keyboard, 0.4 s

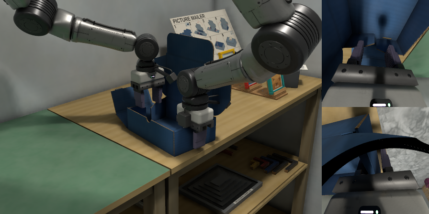R 85 464 910, 1 100 0, 61 0 -79, 28. L -47 407 1083, 0 100 0, -79 0 -61, 55. Base. Camera 488, -1 37 93, 100 2 0

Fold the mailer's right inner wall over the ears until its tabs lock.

R> d4 r1 s5 k5 l3
